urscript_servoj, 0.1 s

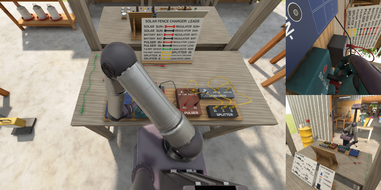R joints -51 53 14 119 115 -73 -70, 291 131 916, -13 -78 -62, 99 -14 -4, 14, tips 17 27 106, 17 67 108, 6 44 74, -10 40 69, -21 39 59. Torso joints 776. Base. Head 0 62. Camera 6 156 1642, 47 0 -88, 0 -100 0
servoj([-0.8856, 0.9318, 0.2487, 2.0814, 2.0025, -1.2695, -1.2135])
rq_move(219)
set_thumb([0.017, 0.027, 0.106])
set_index([0.017, 0.067, 0.108])
set_middle([0.006, 0.044, 0.074])
set_ring([-0.010, 0.040, 0.069])
set_little([-0.021, 0.039, 0.059])
set_torso([0.776])
set_base([0.000, 0.000, 0.0000])
set_head([-0.0008, 1.0810])

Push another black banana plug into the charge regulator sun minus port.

servoj([-0.8838, 0.9277, 0.2495, 2.0811, 2.0039, -1.2699, -1.2171])
rq_move(220)
set_middle([0.006, 0.044, 0.075])
set_little([-0.021, 0.039, 0.060])
set_base([0.000, 0.000, 0.0003])
